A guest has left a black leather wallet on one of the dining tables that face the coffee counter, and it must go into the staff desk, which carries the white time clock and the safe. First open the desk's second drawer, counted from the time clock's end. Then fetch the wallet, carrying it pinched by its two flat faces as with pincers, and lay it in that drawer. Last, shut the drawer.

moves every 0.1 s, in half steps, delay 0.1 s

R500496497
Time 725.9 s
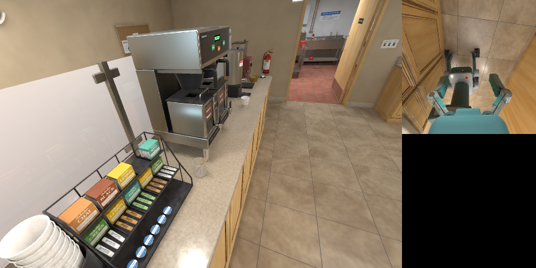C533 R369715999500600500596500474070

B501499501
B502495505
B505489510
B507483516
B510477521
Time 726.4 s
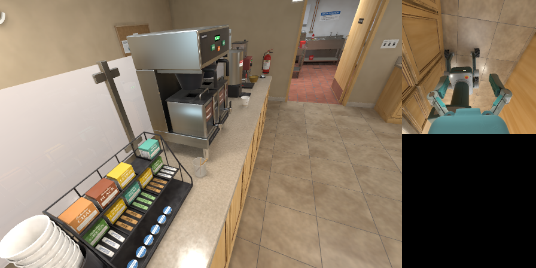C533 R369715999500600500597500476070

R503498498 B512472526
B515468530
B517464535
B519459539
B522455543
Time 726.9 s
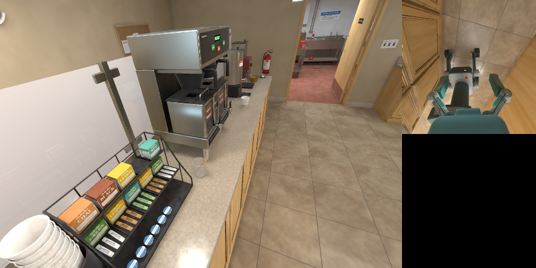C533 R374715999500600500599500488070

B524451547
B526447551
B527444554
B529442557
B530440559
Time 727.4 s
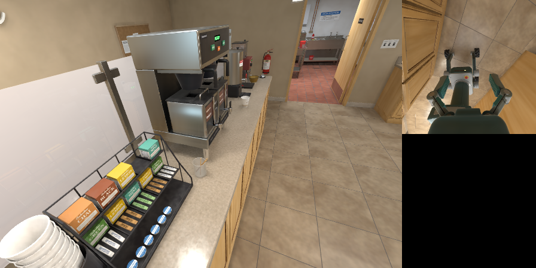C533 R378715999500600500600500508070

B531438561
B532436562
B532434563
B533433565
B533433565
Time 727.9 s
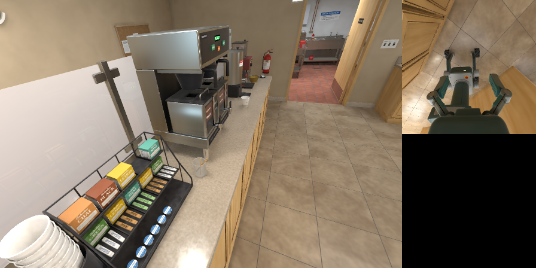C533 R377715999500600500595500531070

B533434564
B533434564
B533435563
B532437562
B530439560
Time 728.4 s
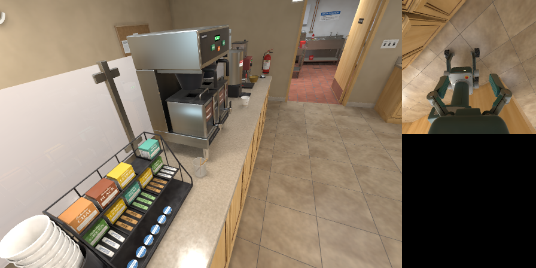C533 R372715999500600500585500553070

B529441557
B528443555
B526446552
B524450549
B522454545
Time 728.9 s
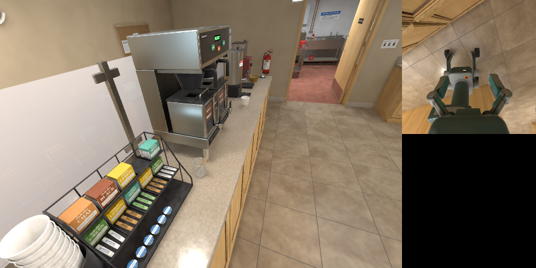C533 R363715999500600500573500569070

B520458541
B518462537
B516466532
B513470528
B511476523
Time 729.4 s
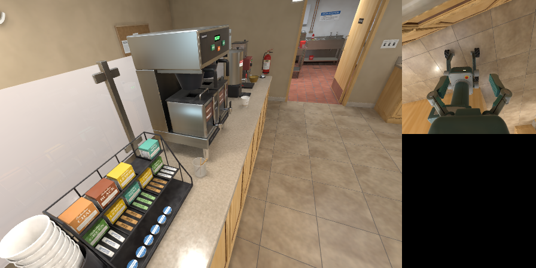C533 R356715999500600500563500578070

B508481518
B506487512
B503493507
hold
hold
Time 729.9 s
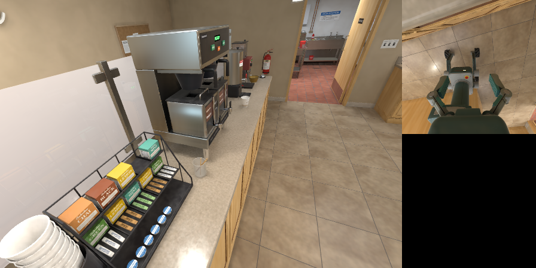C533 R353715999500600500560500580070

hold
hold
hold
R495500486503500500500
R485506471
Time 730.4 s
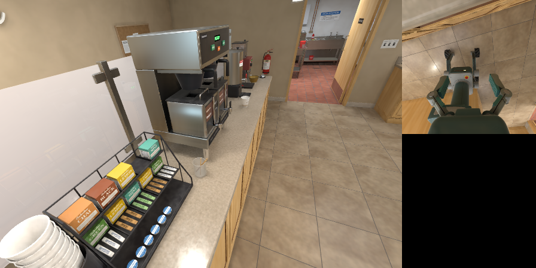C533 R353716999500600501560499580070

R474514447506502501500
R464522427510502500500
R457524415513502500500
R454526412513502500500
R453528410512502503500
